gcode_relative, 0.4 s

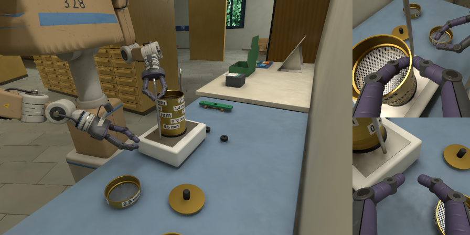R 296 -164 114, 74 35 -58, 43 -90 0, 18, tips 0 -17 146, 0 17 146. L 320 -18 220, 38 -74 -55, -90 -42 -5, 0, tips 0 8 145, 0 -8 146. Base. Camera 617 -617 461, -31 84 -44, 95 32 -6

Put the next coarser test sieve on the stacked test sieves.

T1 G91 G1 X0.0 Y0.0 Z0.0 A0.0 B0.0 C0.0 S17.8
T2 G91 G1 X0.3 Y-0.3 Z0.3 A0.0 B0.0 C0.0 S14.5
T2 M100 (thumb) 0.0 6.9 0.3
T2 M100 (index) 0.0 -7.7 0.5
